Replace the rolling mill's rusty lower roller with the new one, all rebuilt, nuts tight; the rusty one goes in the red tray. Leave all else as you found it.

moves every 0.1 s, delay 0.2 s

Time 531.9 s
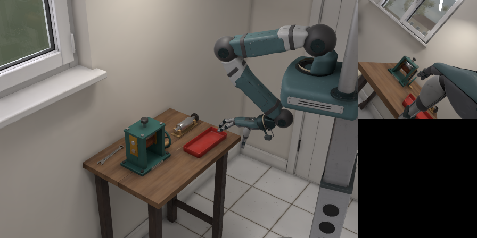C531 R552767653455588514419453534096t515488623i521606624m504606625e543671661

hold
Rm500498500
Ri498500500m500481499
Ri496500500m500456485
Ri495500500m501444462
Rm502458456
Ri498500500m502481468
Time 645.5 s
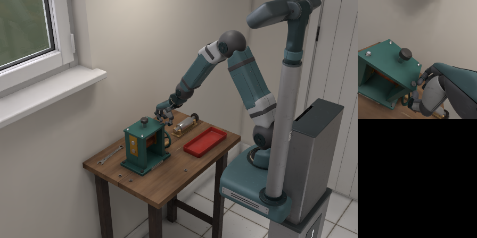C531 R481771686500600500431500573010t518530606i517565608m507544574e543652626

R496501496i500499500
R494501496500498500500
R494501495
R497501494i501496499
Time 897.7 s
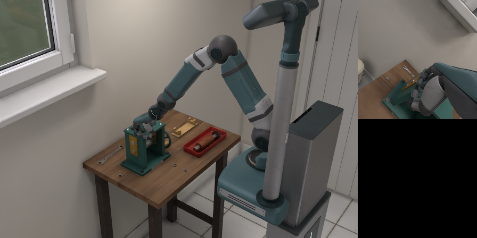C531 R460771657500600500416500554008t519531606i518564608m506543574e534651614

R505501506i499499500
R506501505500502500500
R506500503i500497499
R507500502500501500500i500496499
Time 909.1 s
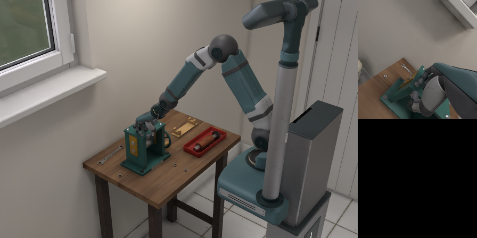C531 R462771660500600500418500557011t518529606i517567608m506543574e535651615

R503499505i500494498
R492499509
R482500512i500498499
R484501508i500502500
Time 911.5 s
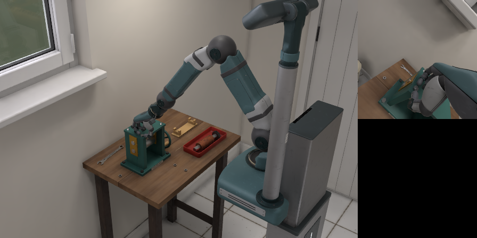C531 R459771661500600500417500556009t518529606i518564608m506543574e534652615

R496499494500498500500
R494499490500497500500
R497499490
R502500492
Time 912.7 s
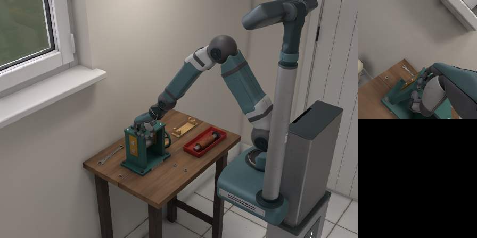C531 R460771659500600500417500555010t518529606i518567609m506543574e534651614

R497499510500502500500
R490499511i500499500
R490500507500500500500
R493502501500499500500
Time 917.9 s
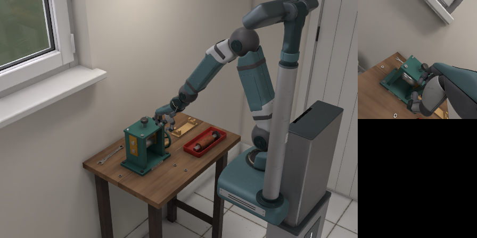C531 R484761660499600500424499565013t518527606i517567607m506543574e551642608

R541520502500508499500
R527535502500505499500
R514547502500503499500
R506551502
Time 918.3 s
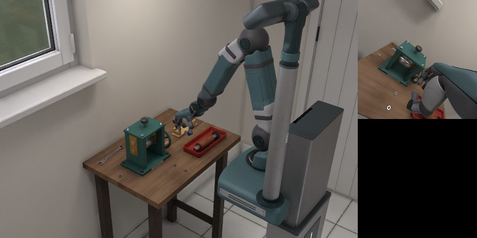C531 R503768660499600500433500574013t518527606i517567607m506543574e558640606

R502551501
R501551500
R501551500
R500549500
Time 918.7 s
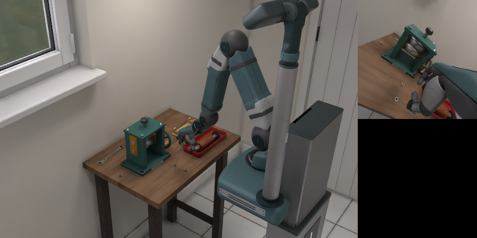C531 R506790660500600500434500575013t518527606i517567607m506543574e544650622

R500542500
R500531500
R500519500
hold
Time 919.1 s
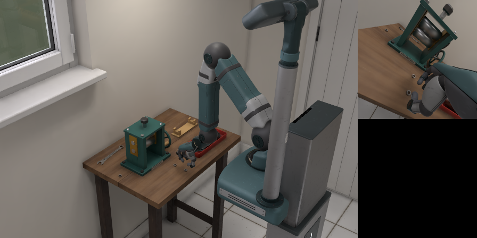C531 R506809660500600500434501575013t518527606i517567607m506543574e532667637

R500501500
hold
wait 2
R500505500
R500510500
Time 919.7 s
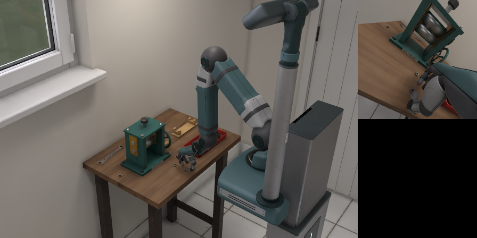C531 R506813660500600500434500575013t518527606i517567607m506543574e529672640

R500512500
R501510500
R500506500
R500502500
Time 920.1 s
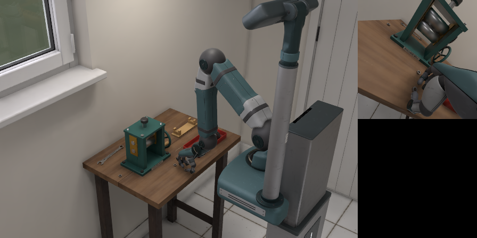C531 R506816660500600500434500575013t518527606i517567607m506543574e528675641

hold
Ri500500501
Rt500505500i500496501
hold
Ri501495500
Ri501495500
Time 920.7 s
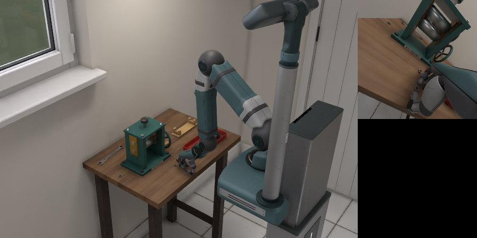C531 R506817661500600500434500575012t518528606i517566608m506543574e527677642

Rt500501500i501495500
Rt500501500i500495500
Rt500502500i500495500
Rt500501500i499500500
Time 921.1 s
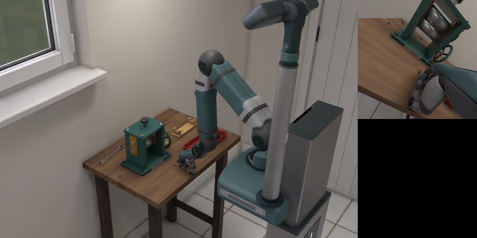C531 R506817661500600500434500575004t518532606i519560608m506543574e527677642

Rt500501499i500499499
Rt501503498i501497498m500500497
hold
Rt500504499i501496499m500500497
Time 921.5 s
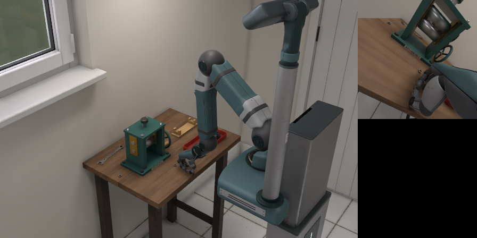C531 R506817660500600500434500575003t518533606i518558607m506543574e527677642

Rm500500497
Ri500495499m500500497
Rm500500497
R500500500
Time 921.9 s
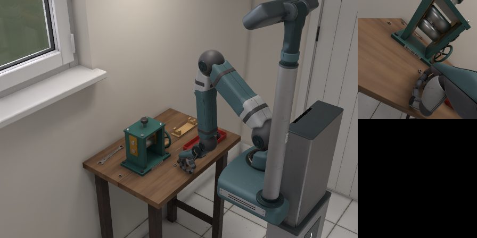C531 R506817661500600500434500575002t518534606i519558608m506543570e527677642

R500495500t500504498i501496498m500500497
R500488500
R500478500
R500469500m500501498
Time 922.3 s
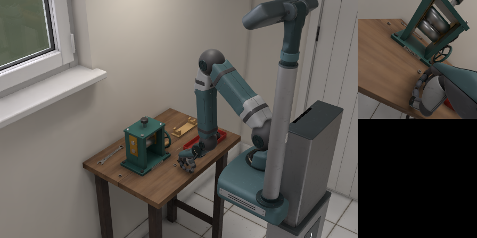C531 R506816661500600500434500575002t518534606i518557608m506543566e527676642

R500459500
R500452500
R500450500m500501498
R500449500
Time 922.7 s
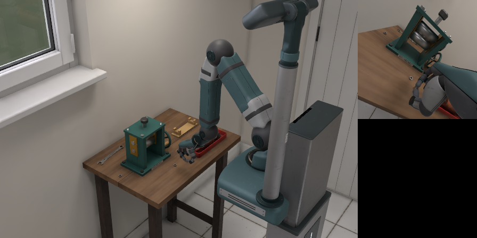C531 R506801661500600500434500575002t518534606i519557608m506544564e534663634

R500449500
R499450500
R495451504
R489455509
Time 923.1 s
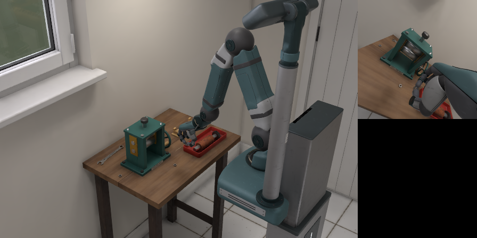C531 R506779661500600500434500575002t518534606i519557608m506545562e548646618

R478468519500499500500
R468482528500498500500
R462493532
R461498533500498500500
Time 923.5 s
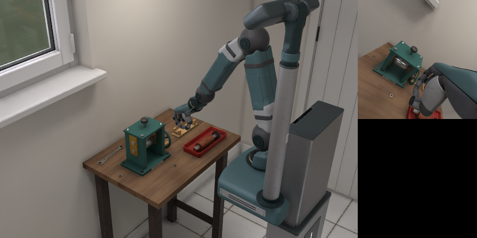C531 R499762666500600500433500574002t518534606i519557608m506545562e558640606

R462500533
R461501533
R461501533500499501500
R461501532
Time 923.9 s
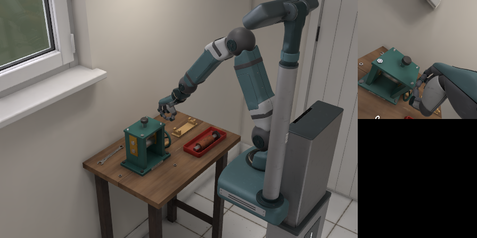C531 R482761681501600499432501573002t518534606i519557608m506545562e549645616

R463505531501499500500
R468510528501499500500
R478515519
R489517509501500501500
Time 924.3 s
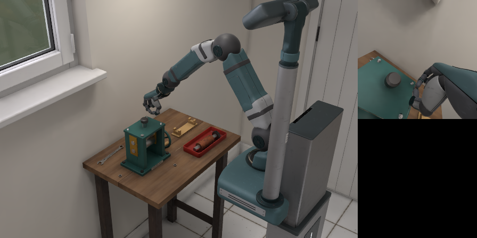C531 R466762694501600499430501572002t518534606i519557608m506545562e538654625

R497511503
Rt500503499i501495497
R500501500
hold
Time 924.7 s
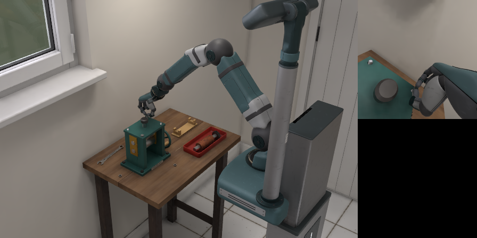C531 R461768698500600500430500572002t518534606i519557608m506545562e533661631

hold
hold
R500503500
R500506501
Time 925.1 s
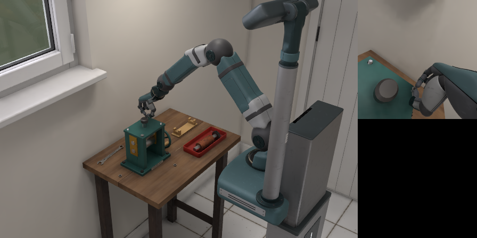C531 R461768698500600500430500572002t518533607i519557608m506545562e533661631

R500506501499501500500t500505498
R500504501499502501500i500499500
R500504501498505502500
R501503500496507503500i500499501
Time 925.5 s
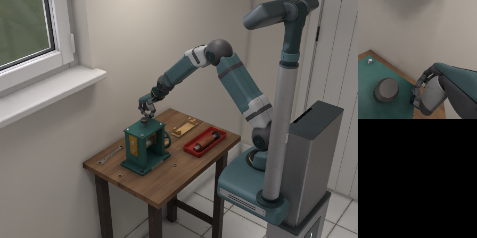C531 R461769698499600499431500572000t518537604i520553605m506545562e532662631

R501503500496508504500
R501503500496508504500i500499501
R502503500496508504500t501501500i500499500
R502504500496508504500
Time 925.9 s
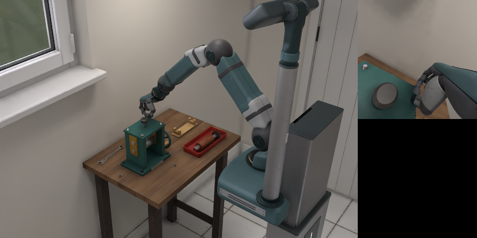C531 R461769698494600495438500579000t517539604i520552605m506545562e533662631

R502504500496508504500
R501503500496507504500
R501503500496507503500
R501503500497506503500
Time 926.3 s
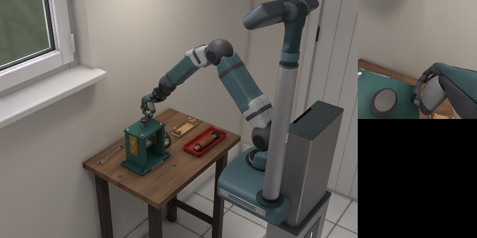C531 R461769698487599490448501585000t518540604i520552605m506545562e533662631

Ri500499501
R501503500499501500500
hold
Rt500501501
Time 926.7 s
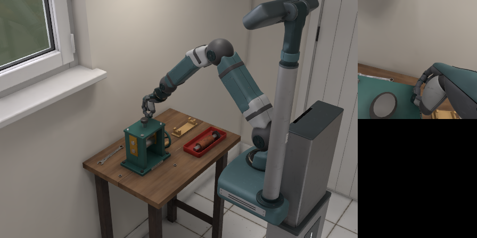C531 R461769698483598488453502588000t518540604i520551605m506545562e533662631

hold
Ri500499500
Ri500498500
R500501500500499499500t500501500
R500499500501498499500
R500499499502496498500t500502500
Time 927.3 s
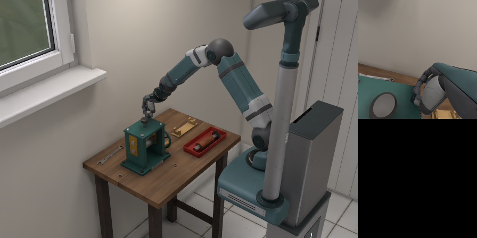C531 R461769698483598488453503588000t518540604i520551606m506545562e533662632

R500498499503494497500m500500501
R499498500503494497500t500501500i500499500m500500502
R499498501503494497500m500499503
R499499500503494497500t500502500i500498500m500499503
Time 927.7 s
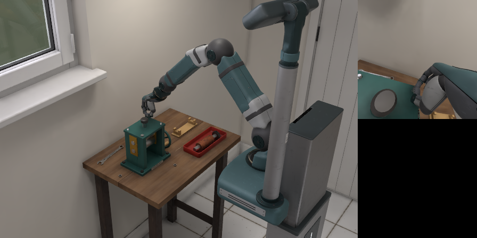C531 R461769698488599490447502585000t518540605i519551607m506545563e533661631

R500499500503495498500i500498499
Rt501503499i501497499m500501500
R500500500t501504498i501496498m500501498
R500500500
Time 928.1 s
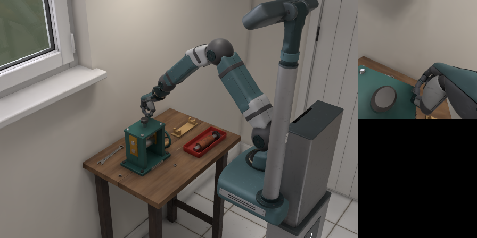C531 R461768698492599494441500581000t517540606i519551607m506544566e533661631

R500500500501498499500t500501500i500499500
R499499500503495497500m500499501
R499499500503493496500m500499503
R500499500503493496500t500502499i500498499m500499503
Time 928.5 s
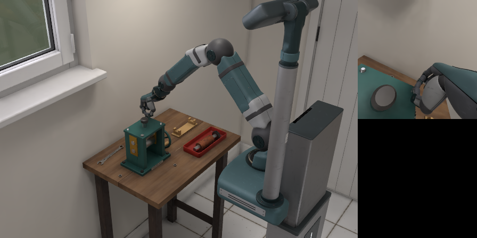C531 R461768698493600495439500579000t517540606i520551608m506545564e533661631

R500499500503494497500m500500503
R500499500503495497500
R500499499502496498500i500499499
hold
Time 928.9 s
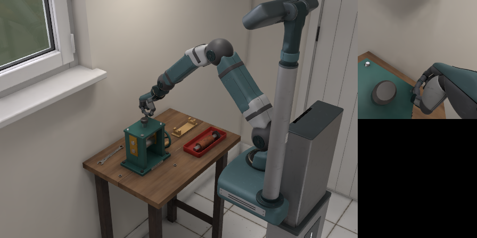C531 R461768699499600499432500573000t517539606i519551608m506544567e533661631

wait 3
Rt501501499
Rt501497500i500503500m500500502
Rt500492500i499510500m500498504
Rt500490501i498513500m500499504
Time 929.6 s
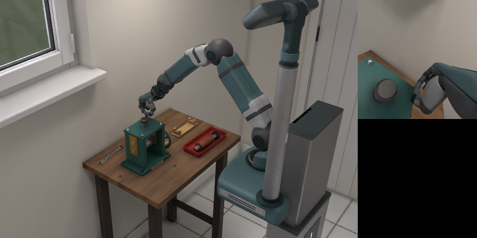C531 R461767698500600500430500571000t517539606i519551608m507544568e533661630

Rt500492502m500499504
Rt500496500
Rm500501502
hold
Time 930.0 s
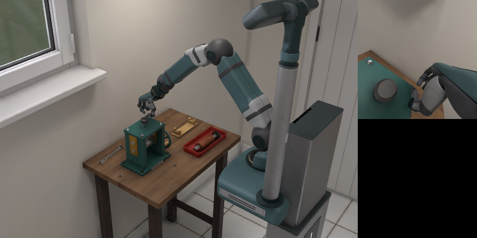C531 R461767698500600500430500571008t518530607i518564608m507543573e533661631

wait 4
R500502500
R500509499
R500513499
hold
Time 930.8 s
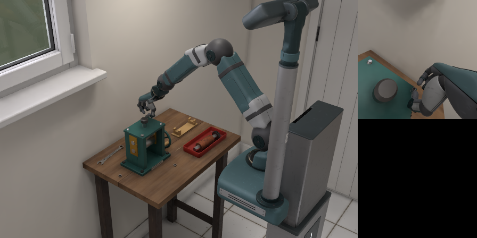C531 R461768698500600500430500571010t518529606i517565608m507543574e533661631

R500502500
hold
hold
R496499495500499500500
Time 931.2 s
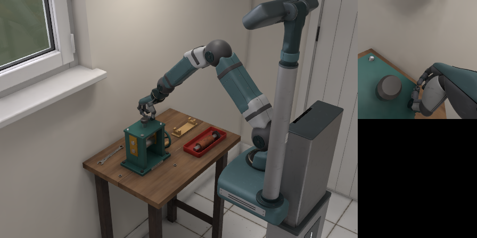C531 R461771698500600500430500571010t518529606i517565608m507543574e532663632

R492498491500498500500
R497498490
R506499493
R509500497
